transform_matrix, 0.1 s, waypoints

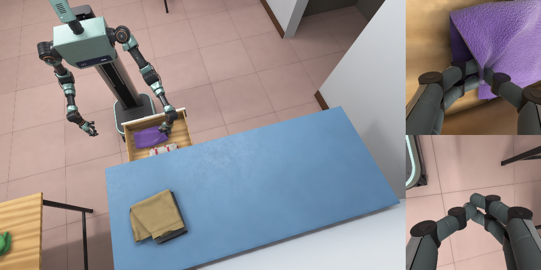R 384 -241 669, 25 23 -94, 97 -7 24, 0, tips 0 -5 144, 12 4 147, -12 3 147. L 544 306 699, -2 -40 -91, -5 -91 40, 1, tips 0 19 144, 12 1 145, -12 1 144. Base. Camera 1357 450 2301, -40 8 -91, 27 96 -4
right matrix: 0.014 0.968 0.251 0.384 0.971 -0.073 0.229 -0.241 0.240 0.240 -0.941 0.669; gripper: 0.000; thumb: 0.000 -0.005 0.144; index: 0.012 0.004 0.147; middle: -0.012 0.003 0.147
left matrix: 0.998 -0.053 -0.022 0.544 -0.057 -0.913 -0.404 0.306 0.001 0.404 -0.915 0.699; gripper: 0.001; thumb: 0.000 0.019 0.144; index: 0.012 0.001 0.145; middle: -0.012 0.001 0.144
base: 0.000 0.000 0.000

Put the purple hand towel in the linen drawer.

right matrix: 0.014 0.968 0.251 0.384 0.970 -0.074 0.230 -0.241 0.241 0.241 -0.940 0.668; index: 0.012 0.003 0.146; middle: -0.012 0.001 0.146
left matrix: 0.998 -0.056 -0.019 0.544 -0.059 -0.915 -0.398 0.305 0.005 0.398 -0.917 0.699; gripper: 0.000; thumb: 0.000 0.016 0.142; index: 0.012 -0.010 0.144; middle: -0.012 -0.012 0.144
